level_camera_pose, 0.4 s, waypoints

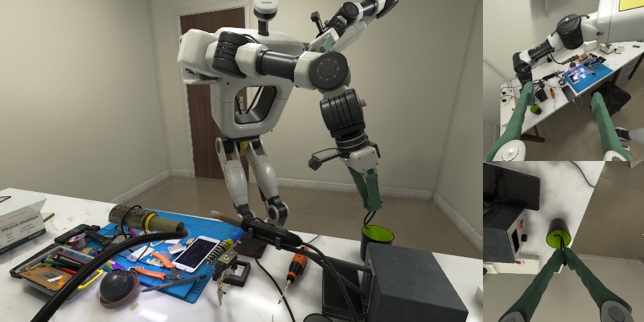R 310 285 530, 39 92 2, -6 0 100, 1. L 229 -78 889, -57 50 -65, -55 36 75, 124. Camera 441, -1 30 96, 100 3 0
R578571382539592502494500600001 L557481472443550435445536575124

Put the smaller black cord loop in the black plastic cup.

R582572380541591502497500600000
